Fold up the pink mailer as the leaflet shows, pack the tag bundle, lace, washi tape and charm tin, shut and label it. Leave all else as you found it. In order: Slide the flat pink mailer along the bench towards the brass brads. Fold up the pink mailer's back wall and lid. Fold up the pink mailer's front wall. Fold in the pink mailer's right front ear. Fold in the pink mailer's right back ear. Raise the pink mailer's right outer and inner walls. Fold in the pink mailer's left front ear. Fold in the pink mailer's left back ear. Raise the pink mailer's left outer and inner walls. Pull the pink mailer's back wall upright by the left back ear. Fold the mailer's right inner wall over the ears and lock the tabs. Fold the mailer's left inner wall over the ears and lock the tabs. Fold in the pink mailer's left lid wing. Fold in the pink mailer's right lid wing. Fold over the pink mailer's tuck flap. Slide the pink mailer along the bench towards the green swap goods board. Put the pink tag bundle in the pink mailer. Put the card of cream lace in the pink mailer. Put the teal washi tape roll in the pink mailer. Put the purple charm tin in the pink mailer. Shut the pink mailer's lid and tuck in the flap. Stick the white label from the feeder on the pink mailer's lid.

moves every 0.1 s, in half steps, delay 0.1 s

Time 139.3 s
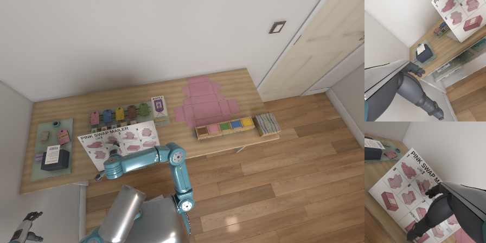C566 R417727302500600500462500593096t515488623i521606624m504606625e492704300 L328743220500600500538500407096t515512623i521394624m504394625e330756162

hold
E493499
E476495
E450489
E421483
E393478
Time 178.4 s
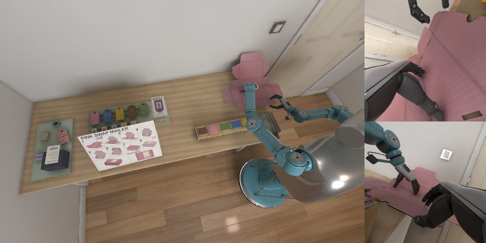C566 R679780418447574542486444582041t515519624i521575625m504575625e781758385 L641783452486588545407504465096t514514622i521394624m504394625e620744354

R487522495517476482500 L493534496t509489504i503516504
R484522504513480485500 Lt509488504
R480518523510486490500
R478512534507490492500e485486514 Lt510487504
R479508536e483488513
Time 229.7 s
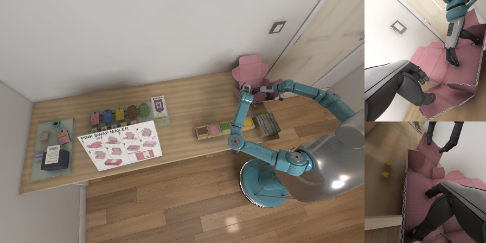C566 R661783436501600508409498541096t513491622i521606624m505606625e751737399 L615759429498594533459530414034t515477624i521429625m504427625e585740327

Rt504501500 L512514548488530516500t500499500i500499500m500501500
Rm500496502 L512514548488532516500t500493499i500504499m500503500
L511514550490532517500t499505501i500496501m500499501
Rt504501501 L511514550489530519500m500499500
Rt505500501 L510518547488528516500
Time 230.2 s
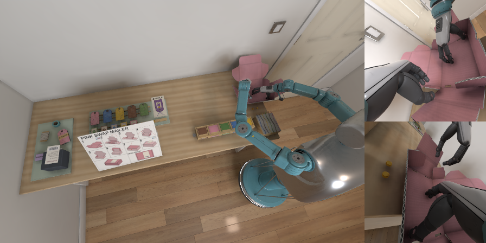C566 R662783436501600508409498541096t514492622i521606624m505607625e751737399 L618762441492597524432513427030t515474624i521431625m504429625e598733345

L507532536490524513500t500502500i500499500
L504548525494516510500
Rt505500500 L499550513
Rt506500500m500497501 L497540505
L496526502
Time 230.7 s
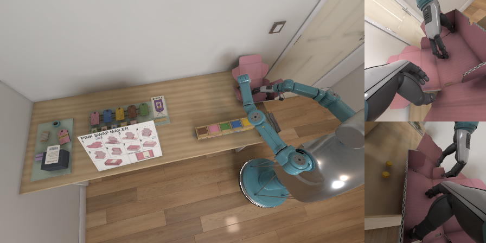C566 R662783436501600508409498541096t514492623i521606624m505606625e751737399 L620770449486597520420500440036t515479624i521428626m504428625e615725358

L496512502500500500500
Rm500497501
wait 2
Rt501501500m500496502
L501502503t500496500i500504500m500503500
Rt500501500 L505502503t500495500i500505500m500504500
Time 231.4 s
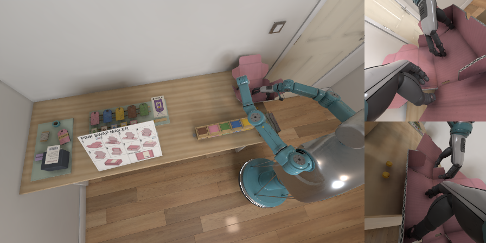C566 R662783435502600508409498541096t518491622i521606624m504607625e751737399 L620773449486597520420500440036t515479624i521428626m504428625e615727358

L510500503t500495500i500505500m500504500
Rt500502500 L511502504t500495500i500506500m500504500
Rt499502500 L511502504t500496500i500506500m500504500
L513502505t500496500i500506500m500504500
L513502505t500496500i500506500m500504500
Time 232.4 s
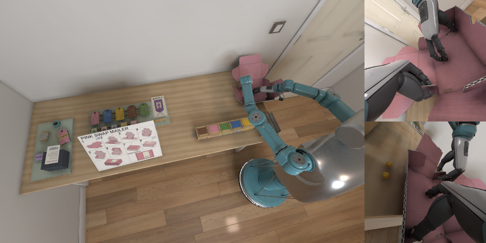C566 R661783435501600508409498541096t517490622i521606624m504606625e751737399 L626773450486597520420500440010t515467625i521445626m504439625e617727358

Rt498502500 L502504504t500502500m500505500
Lm500506499
Lm500505500
Rm502496501 Lt500498500i500499500m499500500
Lt501490497i499505498m500501499
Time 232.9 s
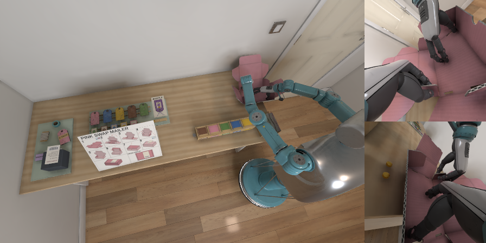C566 R662783435501600508409498541096t517490622i521606624m504607625e751737399 L627773450486597520420500440006t515469625i521450625m504447625e618727359

Rt497502500 L501504498500496500500t502478492i498512495m500505497
L505506491501490503500t503477491i499514494m501506496
L509510484504486505500t502483494i500510496
Rm501495502 L511514481508482507500t504481493i501512494m501507496e443530463
L512518479508480507500t504480492m500506497
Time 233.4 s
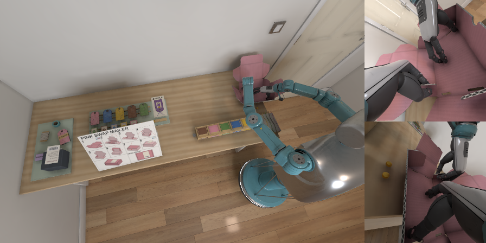C566 R662783435501600508409498542096t517490622i521606624m504607625e751737399 L628774448482596520424500436000t513464623i519452624m504447624e612732355

L514520480508480507500t505478491i498513493m500506497
L513520485508482507500t506475489i499515492m500507497
Rt497503501 L511522488506484506500t507473488i498517491m500508497
Rt496503501 L509528492t507473487
L508532493t508471487i498519490m501509496
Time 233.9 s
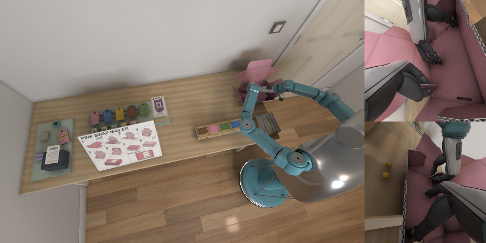C566 R661783435501600508409498542096t517490622i521606624m504606625e751737399 L630777444472593524435501424000t512463623i521452624m504448623e603737348

L507538492
L506540494i498521489m501508497
L503536495
Lt507471487i498519490
hold
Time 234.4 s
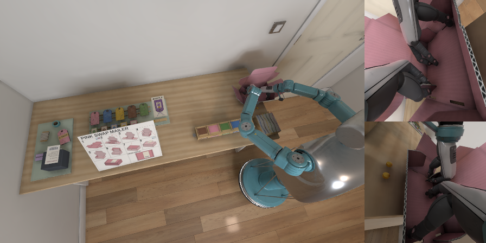C566 R662783435501600508409498542096t516491622i521606624m504607625e751737399 L631780442471592526436502423000t511463623i520452624m504450623e603740347

Rm502495502
hold
hold
hold
hold
Rt496502500
Rm503494501
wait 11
Rm503493502
hold
Rt495502500
Rm502493502
Rt496502500
hold
hold
Rm502493502
Rt499501500
hold
hold
Rt500501500
hold
hold
Rt500501500
hold
Rt501501501
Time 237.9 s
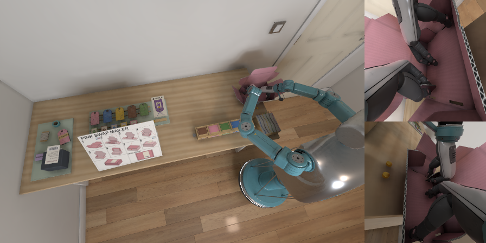C566 R662783435501600508409498542096t514491622i521606624m505606625e751737399 L631780442471592526437502423000t510463623i521452624m504450624e602740346

Rm501492502
hold
Rt502501500
hold
hold
Rm501493501
Rt502501500
Rt503501500
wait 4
Rt503501501m501492502
hold
Rt504501501
hold
Rt504501500
hold
hold
hold
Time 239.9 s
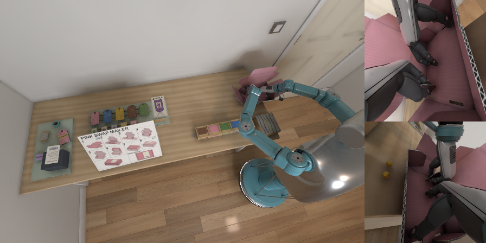C566 R662783435502600508409498541096t515491622i521606624m504607625e751737399 L631780442471592526437502423000t510463623i521452624m504450624e602740346

Rm501492502
Rt504501500
R504520500
R503512502
R501502503
R500484504t501499501 L501532498
R500444504t497497501m500494502
R501408503498502499500t497496501m499502500e500448512
R508400498503506502500t497497500m499506499e515446513
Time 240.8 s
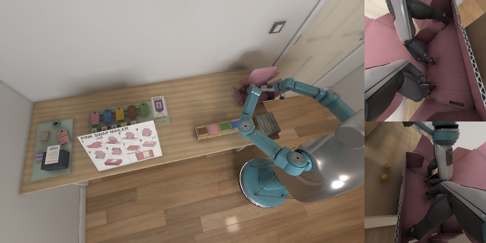C566 R662778436503600507409500541096t518490623i521606624m505599627e750735399 L631780442472592526437502423000t510463623i521452624m504450624e602740347

R518418492506510506500m499506498
R532462484511518513500t499500500
R542498478517524519500m500502499
R550520473519526520500
R548522472519526520500
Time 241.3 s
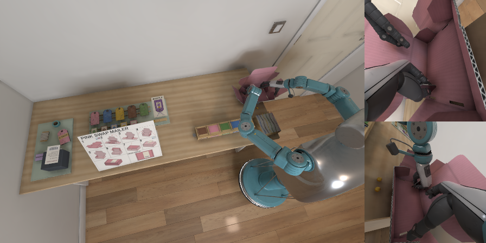C566 R668761432496599515415488552096t515488623i521606624m504606625e761729401 L631780442472592526437502423000t510463623i521452624m504450624e602740347

R546524471519526520500
R546524471519528520500
R547524474519528520500
R547524474519526520500
R547524474519526520500
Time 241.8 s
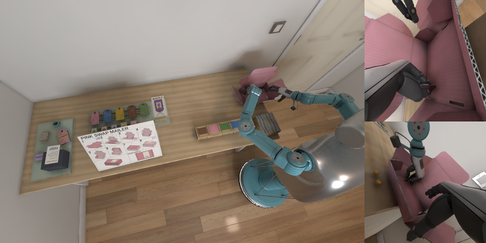C566 R680766425484592535435463566096t515488623i521606624m504606625e777741396 L631780442472592526437502423000t510463623i521452624m504450624e602740347

R544524475519528520500
R545524477519528520500
R545524477520528518500e523544465
R545528477520528518500e518542464
R543530481521528519500
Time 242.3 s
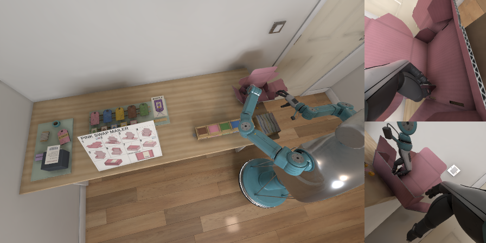C566 R693771418479581555461442571096t515488623i521606624m504606625e785754387 L631780442472592526437502423000t510463623i521452624m504450624e602740347

R541538489520526521500
R538548499519526520500
R530566508514522515500
R519576520513516510500e495528476
R504562537
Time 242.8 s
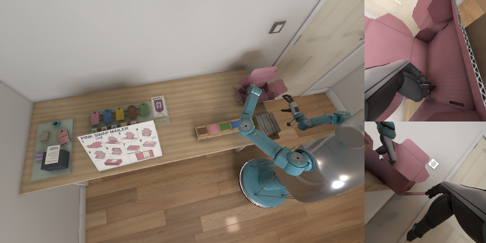C566 R703782416480567572489426566096t515488623i521606624m504606625e788765376 L631780442472592526437502423000t510463623i521452624m504450624e603740347

R494538550502502501500
R490516550
R492506539
R496502523
R498502511
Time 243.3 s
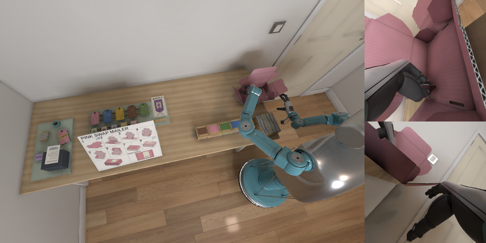C566 R703790426481564575492423564096t515488623i521606624m504606625e786766376 L631780442472592526437502423000t510463623i521452624m504450624e602740347

hold
hold
R499502502
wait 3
R487470502495500509500t500509501i500492501m500495500e497490510
R476436502489500519500t500514501i500486501m500490500e492486518
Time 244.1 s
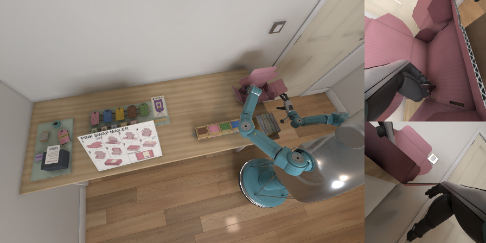C566 R702790427481564575492423564096t515488623i521606624m504606625e786766377 L631780442472592526437502423000t510463623i521452624m504450624e603740347

R460422498488498525500t500515501i500486501m500488500e477490519
R447430495490498526500t500513500i500488500m500488500e462500518
R438442495493500528500t500513500i500488500m500488500e446508513
R436456495498502527500t500513500i500489500m500488500e440514507
R444470498501502522500t500512500i500489500m500488500e443514502
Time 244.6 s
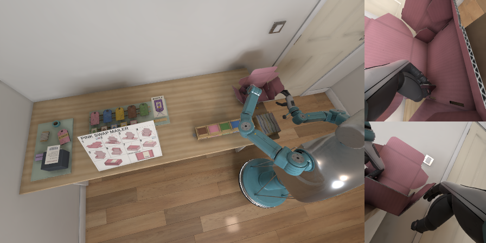C566 R691773426467565569508429570066t515507624i521586626m504590625e778765381 L631780442471592526437502423000t510463623i521452624m504450624e603740347

R454480499502502517500t500504500i500495500m500488500e454510499
R465488501502500513500t500502500i501496500m500495500e468506500
R473492503502500508500t501497500m500495500
R483496506t501505499i501495499m500500499
R487498506503500499500
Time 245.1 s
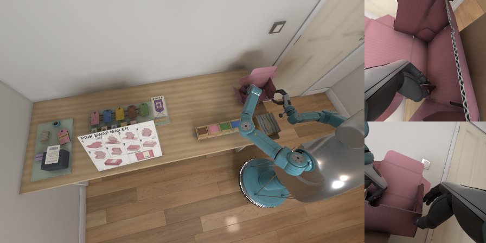C566 R680767425459558570519430569046t514515624i520575625m504576625e767767381 L631780442471592526437502423000t510463623i521452624m504450624e603740347

R487498506503500495500t501507500m500501500
R484500507505500491500t501504500
R480502507508500491500
R476504505507500488500
R474508506501498482500
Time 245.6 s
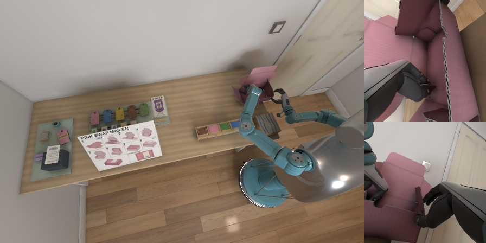C566 R678766426463557573518427566041t514519624i520572625m504577625e764767382 L631780442471592526437502423000t510463623i521452624m504450624e603740347

R473512507495496476500
R472516512488494472500
R474518517485494470500
R478522515483494469500e478478518
R484524512480494470500
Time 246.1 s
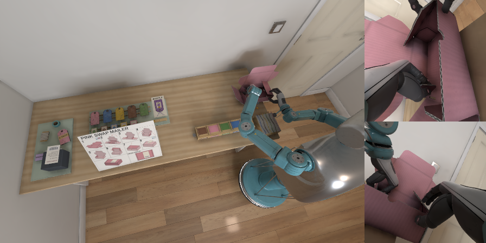C566 R673767427473566570502428569040t514520624i521573625m504577625e757765384 L631780442471592526437502423000t510463623i521452624m504450624e603740347

R487524511475496472500
R490524513470498471500
R492526514470500471500
R497528514471500474500
R499524513479500484500
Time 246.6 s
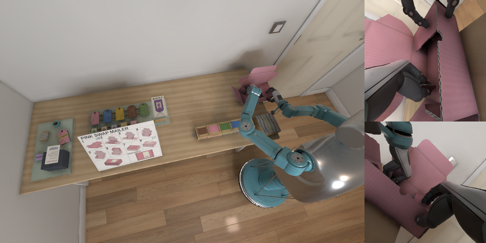C566 R670771428489584554484445582040t515520624i521571625m504579625e751760387 L631780442471592526437502423000t510463623i521453624m504450624e603740347

R503520511488500493500t501504500i500497500m500495500
R505516507495500497500
R505514507
hold
hold
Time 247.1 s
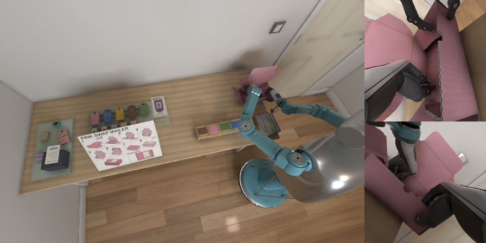C566 R669773429495589546480454586038t515521624i521568624m504579625e749758388 L631780442472592526437502423000t510463623i521452624m504450624e603740347

R509518508493486496500t500503500i500501501e529494510
R516524509488472493500t500499500i500504501m500497500
R518524513486464492500t499496500i500508500m500499500
R517520514486464492500t499494500i500509500m500501500
R515514513488470493500
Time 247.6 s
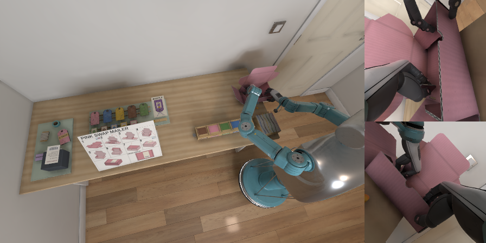C566 R671775429491591540464459584040t516519624i521572625m505577625e756757390 L631780442472592526437502423000t510463623i521452624m504450624e603740347

R513512510489476496500t499496500m499502500
R512510507492480498500t500499500
R512510507492480498500m499500501
R512508507492480498500
R511508509492482498500
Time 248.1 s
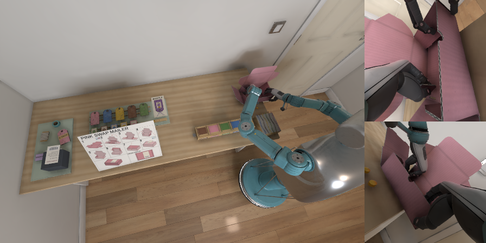C566 R673776429486594530444467576049t515515624i521578625m504580625e766754392 L631780442472592526437502423000t510463623i521452624m504450624e603740347

R511510509492482498500m499498500
R512510507490480497500
R513510505489472496500m499497499e532474509
R514510503488466498500e534470508
R515508506488470500500m500496499
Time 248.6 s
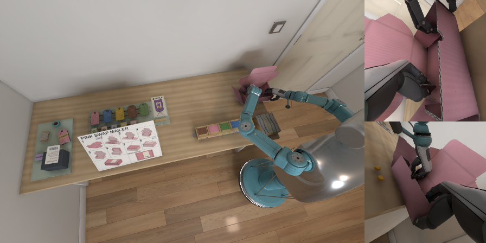C566 R675777430482596521430473566049t515515624i521578625m504581626e772750393 L631780442472592526437502423000t510463623i521452624m504450624e602740347

R511506509490478501500
R508508509491480499500m500495500
R507508508491482499500
R506506506493490500500m500495500
R504506505
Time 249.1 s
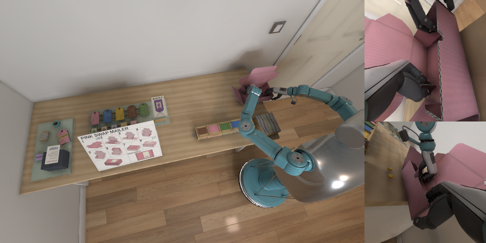C566 R677777430478597509417477550049t515515624i521578625m504579626e777745395 L631780442472592526437502423000t510463623i521452624m504450624e603740347

hold
R501506503500500500500m501496499
hold
hold
R500502516513494494500t500505500i500495500m500499500
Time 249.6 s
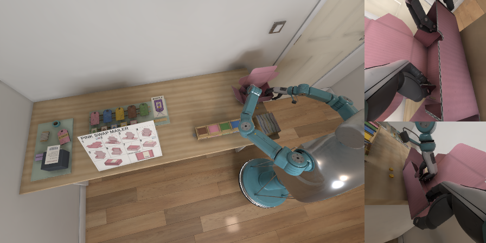C566 R677777430478597507416477549048t515515624i521578625m504578625e777745394 L631780442472592526437502423000t510463623i521452624m504450624e603740347

R498500527525486489500
R498498536530482487500i500495500m499500500
R497498537532482488500t500504500i500495500
R498500536533482487500i500495500
R500500537533484487500t500503500i500495500
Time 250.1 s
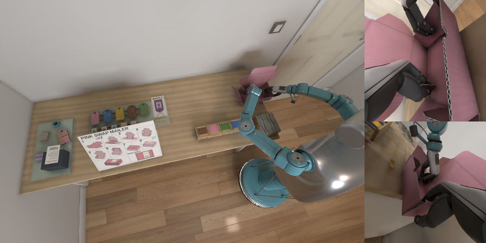C566 R677777436484595525409476534041t516520624i521572625m504579625e776742396 L631780442472592526437502423000t510463623i521452624m504450624e603740347

R500500537532484488500t499503500i500501500
R500502537532482488500t499503500i500501500
R500502537533482487500t500503500
R501502535533482487500t500503500
R500506523532482488500t500503500
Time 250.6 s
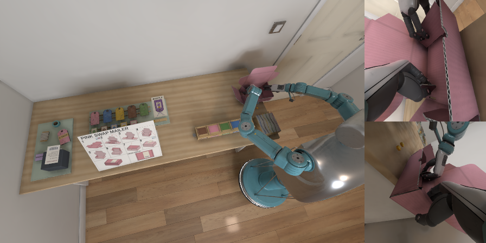C566 R677776446488586550403479512037t515524624i522573626m504578625e774740397 L631780442472592526437502423000t510463623i521452624m504450624e603740347

R501506510532484488500t500503500
R502508501532484488500t500503500i499498500 L500526500
R501508498533482487500t500503500 L500520500
R500508500531482486500t500503500 L501516503
R500508500528484488500t500503500 L501510503496500500500
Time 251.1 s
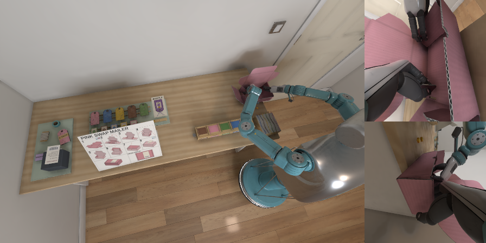C566 R677775449487568572401490491033t515528624i521575626m504578625e775740397 L631780443472593525437502423000t510463623i521452624m504450624e603739347

R500506500518490492500t500503500 L500504504
L498500503
R494502499t500502500 L490498501
R483502497t500502500 L480502498
R469502494t500502500 L468504495m501509495
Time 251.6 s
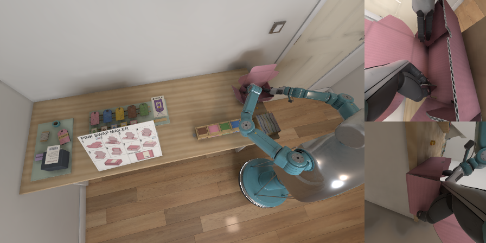C566 R677776449485559580402498483029t516532624i521574626m504578625e776741396 L631779443472593524437501423000t511463623i521452624m504449625e603739347

R458504492t500499500i501497499e465502505 L456506496m501511494
R450504490t501511496i500490498m500496499e458502506 L449506492
R449502489t503524491i500483496m500491498 L446506490
R449502489t504534485i499479494m501489497 L446508490
R450500490t504529487 L449506492
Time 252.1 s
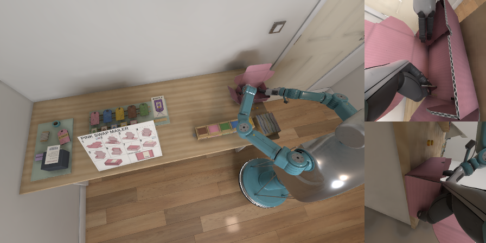C566 R666776447485559579401498483021t515535623i521568625m504574624e767742397 L621779441472593524437501423000t511463623i521453624m507449624e598738344

R457498491t504525488i499482494m500494499 L458506492
R466498492i500481494 L469506494
R477498496i500480493m500497500 L480506495
R485500498t505524488m500497499 L488506498
hold
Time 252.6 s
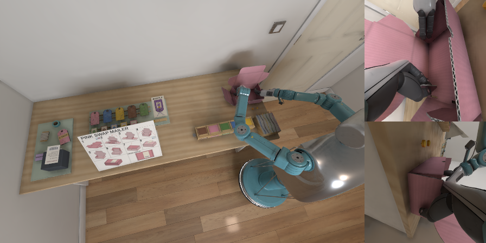C566 R657776445485559579401498483009t515541622i522565625m504565623e758743397 L611779439472593524437501422000t511463623i521453624m507449624e595738341

hold
hold
R497502498t504523490i498481494
R497508498t504521491i498483494m500498500
R497512498t504520492i499483495m500499500
R497518501i500484495 Lt508470486i498517491
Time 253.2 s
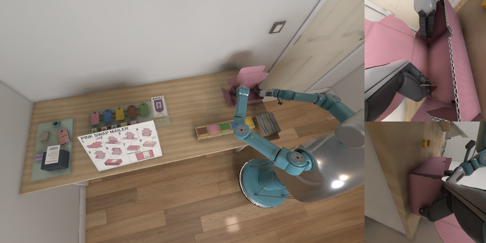C566 R656777445485559580401498483009t514541622i520565625m504564623e757743397 L610779439471593524437500422000t511463623i521453624m507449624e595738340

R497522501t505520491i500485495
R499528502t506520491
R499532502t504520491
R499536502
R499538502
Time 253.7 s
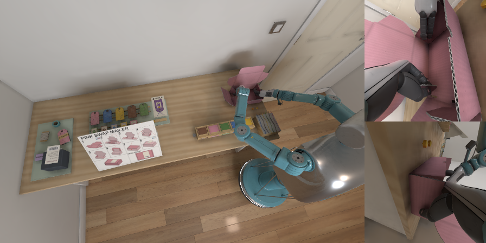C566 R656777445484558580401496483009t512540622i520564625m504564623e757744396 L610779439471593524437500422000t511463623i521453624m507449624e595738340

R499540502
R501540503t506519492i500487496m500501500
R501540503
Lm498510493
R500540504
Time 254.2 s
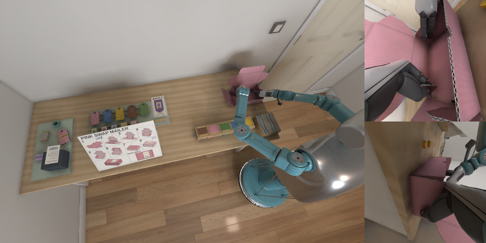C566 R656778444484560579401496484009t510540622i520564625m504565623e757745396 L610779438471593524437500422000t511463623i521453624m507449624e595738340

hold
R501540503 Lt509471486m500509495
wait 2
Rt507516495i501489497m500501501
Rt507514495i501491497
R500542504t507512496i501492498m500502501
Rt507511497i500493498
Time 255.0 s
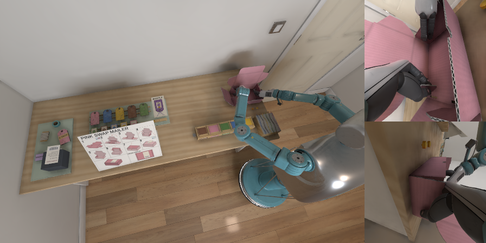C566 R656778444484560578401496483011t509539623i520563625m504566624e757744397 L610779438472593524437500423000t511463623i521453624m503449624e595738340

Rt507511497i500494498m500502500
R502540504t507510497
hold
Ri501495499
Rt506510497
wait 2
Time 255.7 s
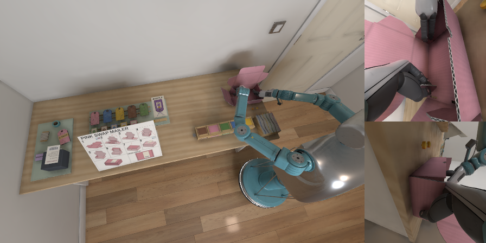C566 R656778444484562577402496483014t510537623i521563625m504568624e756744397 L611779438472593524437500423000t511463623i521453624m503449624e595738340

R505536503498500496500t503505499i500498499
R504532500488500493500t500501500i499500500
R503526502483500493500t500499500i500501500m500501500
R505518503482500495500t500499500i500501500m500502500
R505510503481500494500t501498500i500501500m500503500
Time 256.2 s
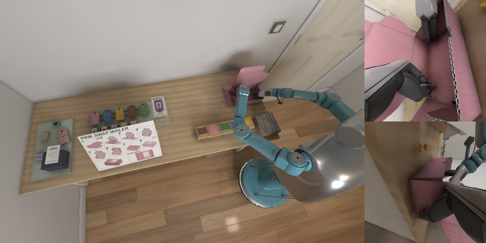C566 R656781443486572568401497483017t510535624i521566625m504569624e755741398 L611779439472593524437500423000t511463623i521453624m503449624e595738340

R505504503478500494500t501498500i500501500m500504500 Lt507471487
R503498502475500495500t502489500i500504500m500505501
R503496499475500495500t503489501i501505500
R501494498475500495500t503491500i501505499m500501501
R501494498475500495500t503496501m500499501
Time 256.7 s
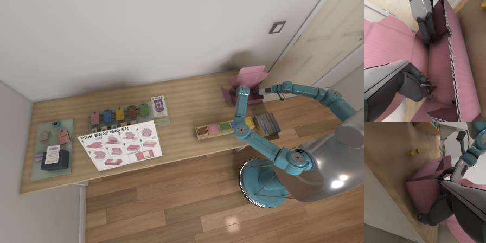C566 R657781442490585551401498484033t512525624i521574625m504574625e752735399 L611779439472593524437500423000t510463623i521453624m503449624e595738341

Rt502498500i500501500m500497501
R500500500494500499500i500499500m500497500
Rm500497500
Ri500498500m500497499
R500502500i500498500m500497499
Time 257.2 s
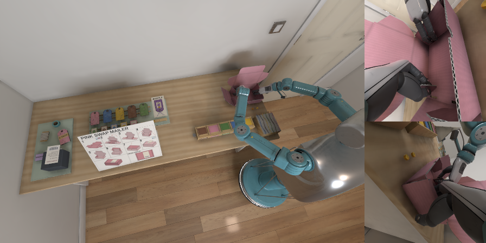C566 R657780441492590543401499484036t515523624i521575625m504573626e750733400 L611779439472593524436500423000t510463623i521453624m503449624e595738340

Rt500504500i500496500m500499499 Lm502510494
Ri500496500
Ri500501500
Rt500504500
Rm500501500
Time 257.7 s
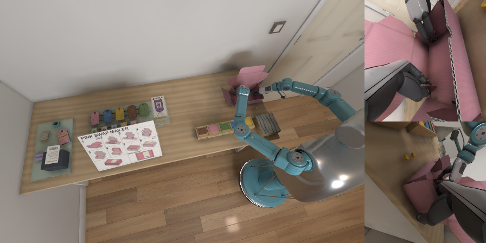C566 R657781441492590543401499484032t515526624i521574625m504572625e750733400 L611779439472593524436500423000t510463623i521453624m502449624e595738341

Rt500504500
Rt500504500
hold
Rt500503500i500501500
Rt500503500
